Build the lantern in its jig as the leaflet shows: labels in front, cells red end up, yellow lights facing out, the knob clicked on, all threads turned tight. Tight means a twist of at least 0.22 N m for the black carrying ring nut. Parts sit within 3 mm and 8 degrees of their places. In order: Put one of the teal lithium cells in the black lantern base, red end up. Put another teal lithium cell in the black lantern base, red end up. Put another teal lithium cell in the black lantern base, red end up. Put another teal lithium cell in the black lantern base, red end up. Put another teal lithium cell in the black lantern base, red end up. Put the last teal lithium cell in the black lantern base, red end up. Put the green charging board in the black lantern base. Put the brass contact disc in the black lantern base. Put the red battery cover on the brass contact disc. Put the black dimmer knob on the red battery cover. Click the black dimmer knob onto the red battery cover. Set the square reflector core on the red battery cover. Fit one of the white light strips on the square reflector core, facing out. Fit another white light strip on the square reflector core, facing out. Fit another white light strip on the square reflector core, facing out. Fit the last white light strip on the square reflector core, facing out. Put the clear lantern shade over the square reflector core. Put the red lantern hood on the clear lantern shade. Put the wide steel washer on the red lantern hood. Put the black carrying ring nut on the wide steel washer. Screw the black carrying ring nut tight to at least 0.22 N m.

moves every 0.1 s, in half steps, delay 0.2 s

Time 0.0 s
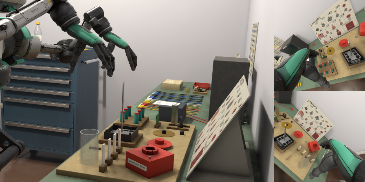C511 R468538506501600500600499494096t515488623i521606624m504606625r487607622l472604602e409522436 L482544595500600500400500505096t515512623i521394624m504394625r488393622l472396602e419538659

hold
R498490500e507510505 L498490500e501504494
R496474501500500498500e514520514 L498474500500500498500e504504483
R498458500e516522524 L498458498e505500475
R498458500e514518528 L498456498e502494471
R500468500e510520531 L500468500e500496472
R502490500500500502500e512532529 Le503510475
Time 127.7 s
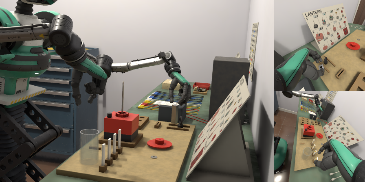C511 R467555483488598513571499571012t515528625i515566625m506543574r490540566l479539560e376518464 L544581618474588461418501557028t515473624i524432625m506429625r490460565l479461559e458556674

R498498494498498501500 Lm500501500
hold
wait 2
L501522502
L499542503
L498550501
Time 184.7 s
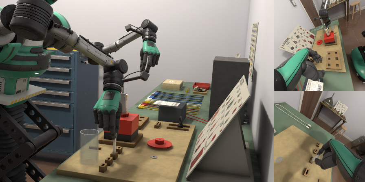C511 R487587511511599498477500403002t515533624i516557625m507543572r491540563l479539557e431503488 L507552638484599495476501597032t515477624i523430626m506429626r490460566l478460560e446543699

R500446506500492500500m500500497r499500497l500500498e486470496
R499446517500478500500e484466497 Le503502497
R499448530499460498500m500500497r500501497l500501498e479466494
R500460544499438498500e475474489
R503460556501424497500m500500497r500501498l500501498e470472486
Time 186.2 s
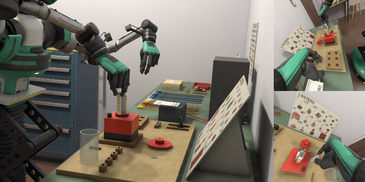C511 R488559542506599513592499461003t516533624i517558625m507545563r490543556l478542551e413490479 L507552638484599495476501597032t515477624i523430626m506429626r490460566l478460560e446543698

R506510525
hold
hold
hold
hold
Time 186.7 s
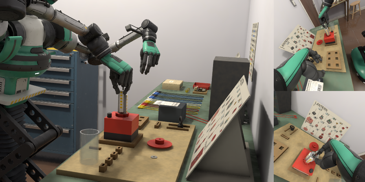C511 R489560551505599514597499477003t516533624i517558625m507545563r490543555l478542551e417491481 L507552638484599495476501597032t515477624i523430626m506429626r490460566l478460560e446543698

hold
hold
R498502501
R499506503
R501506502
R500506500
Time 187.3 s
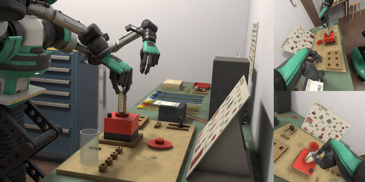C511 R489561551505599515597499476003t516533624i517558625m507545563r490543555l478542551e417491481 L507552638484599495476501597032t515477624i523430626m506429626r490460566l478460560e446543698

R500506500
R500508500
hold
hold
hold
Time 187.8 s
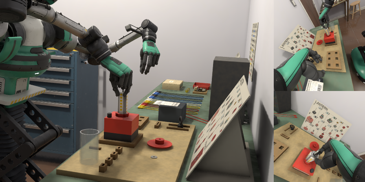C511 R489563551505599515597499476003t516533624i517558625m507545563r490543555l478542551e418492481 L507552638484599495476501597032t515477624i523430626m506429626r490460566l478460560e446543698

R498494501i501490497
R498490501
R500492500
R500500500e498492501
R500504500
R500506500
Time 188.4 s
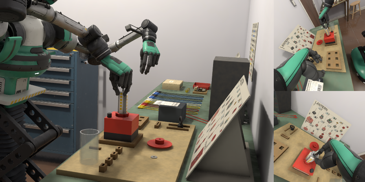C511 R489562551505599514597499476002t516534624i516558626m507545563r490543555l478542551e417491481 L507552638484599495476501597032t515477624i523430626m506429626r490460566l478460560e446543698

R500508500
R500510500
R498510501
hold
hold
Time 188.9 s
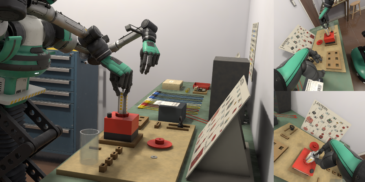C511 R490562551505599515597499476002t516534624i516558626m507545563r490543555l478542551e418491481 L507552638484599495476501597032t515477624i523430626m506429626r490460566l478460560e446543698

R500502500
hold
hold
hold
hold
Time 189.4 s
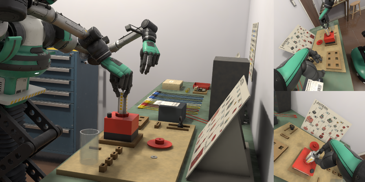C511 R490563551505599514597499476002t516534624i516558626m507545563r490543555l478542551e418491481 L507552638484599495476501597032t515477624i523430626m506429626r490460566l478460560e446543698

R498492501
R498488501
R500492500
R500502500499500498500
R500506500
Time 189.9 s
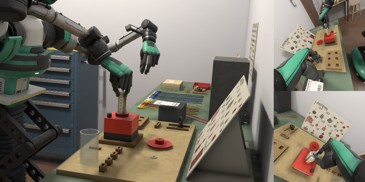C511 R489563551505599515597499476002t516534624i516558626m507545563r490543555l478542551e418491481 L507552638484599495476501597032t515477624i523430626m506429626r490460566l478460560e446543698

R500506500
R500506500
R500508500
R498508501
hold
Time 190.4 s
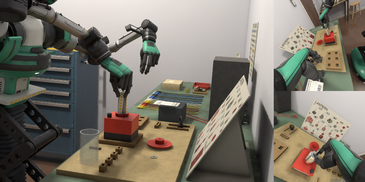C511 R490563551506599514597498476002t516534624i516558626m507545563r490543555l478542551e418492481 L507552638484599495476501597032t515477624i523430626m506429626r490460566l478460560e446543698

hold
hold
R500498500
R500494500499500498500t500510497i502488496
R497494499499500492500
R496498499499500484500
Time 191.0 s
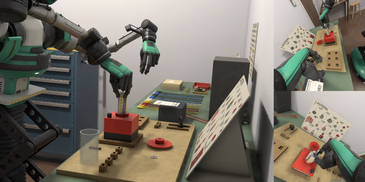C511 R490564551506599514597498476002t516534624i516558626m507545563r490543555l478542551e418492481 L507552638484599495476501597032t515477624i523430626m506429626r490460566l478460560e446543698

R494502500
R496504501498500494500t502511497
R500506500
R500508500
R500508500
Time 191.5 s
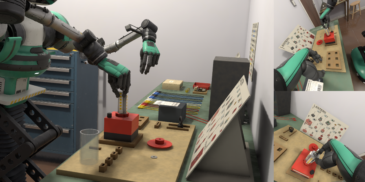C511 R489563551513598513597490476000t515535624i517556625m507545563r490543555l478542551e417493480 L507552638484599495476501597032t515477624i523430626m506429626r490460566l478460560e446543698

hold
hold
hold
R498498501
R498494501
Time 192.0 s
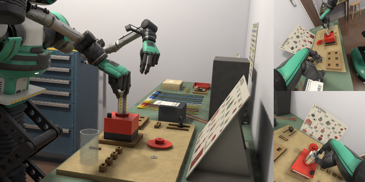C511 R489564551514598513597490477000t516536624i517556625m507545563r490543555l478542551e418493480 L507552638484599495476501597032t515477624i523430626m506429626r490460566l478460560e446543698

R502494499
R504498501502500499500
R503502501
R500504500e501496504
R500506500
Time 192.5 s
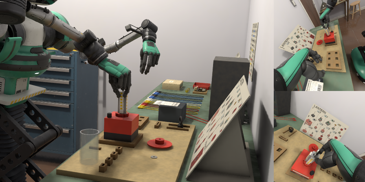C511 R490563552513598514597490477000t516535624i517556625m507545563r490543555l478542551e417493480 L507552638484599495476501597032t515477624i523430626m506429626r490460566l478460560e446543698

R500508500
hold
hold
hold
R500506500
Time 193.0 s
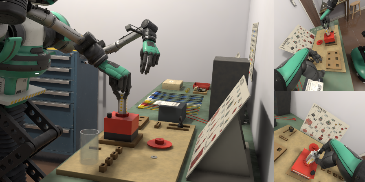C511 R490565552513598514597490476001t516535624i517557625m507545563r490543555l478542551e418493481 L507552638484599495476501597032t515477624i523430626m506429626r490460566l478460560e446543698

R499510503
R499512503
R500508500
R500504500
R500504500498500501500
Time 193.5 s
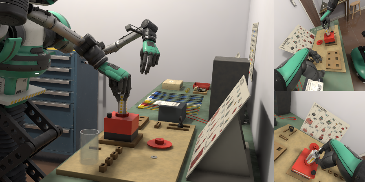C511 R490567552514598514597490477001t515535624i517557625m507545563r490543555l478542551e419494481 L507552638484599495476501597032t515477624i523430626m506429626r490460566l478460560e446543698

hold
hold
hold
hold
Rt501507498i500494498
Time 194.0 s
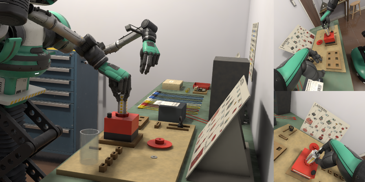C511 R490567552513598513597490477001t516534624i517557625m507545563r490543555l478542551e419494481 L507552638484599495476501597032t515477624i523430626m506429626r490460566l478460560e446543698

Rt500501500i500499500
Rt500499500i500501500
Rt500498500i500501500
Rt500498500i500501500
Rt500498500i500502500
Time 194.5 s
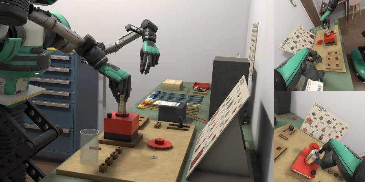C511 R490567552513598513597490477004t515533625i516559626m507545563r490543555l478542551e419494481 L507552638484599495476501597032t515477624i523430626m506429626r490460566l478460560e446543698

Rt500497500i500503500
hold
Rt501499500i500502500m500500502r500499501l500499501
Rt500501500i499501500m500499505r500499502
R500494500m500499504r500498506l501498505
R500482500m499499507r500499504l501499504
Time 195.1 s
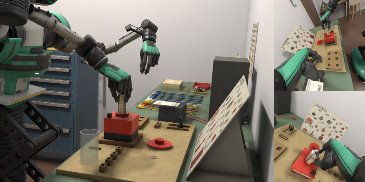C511 R490567552513598513597490477009t515529625i516562626m507545564r490543556l478541551e419494481 L507552638484599495476501597032t515477624i523430626m506429626r490460566l478460560e446543698

R500472500r500499506
R498470501m500500505r500499505l500500502
R498476501r500499503
R498486501r500500502l500500502
R500494500
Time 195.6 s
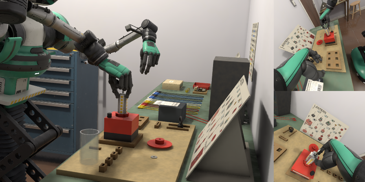C511 R490563552513598513597490477008t515530625i515563626m506543572r490541564l478540556e418492481 L507552638484599495476501597032t515477624i523430626m506429626r490460566l478460560e446543698

Rl501500502
Rm499500501
Ri500501500
R501498502500484500500t500494500i500506500l500500501e490498495
R503498503501462502500t500488500i500512500
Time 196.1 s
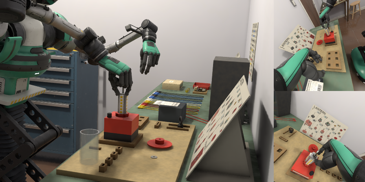C511 R490561552513598513597490477008t515530625i515563626m506543574r490541566l479539559e417492481 L507552638484599495476501597032t515477624i523430626m506429626r490460566l478460560e446543698

R503498503502440506500t500484500i500516500
R503498503501428508500t500485500i500515500
R504496505502422508500e481504487
R506494506502424508500
R506492506502426506500e511548490
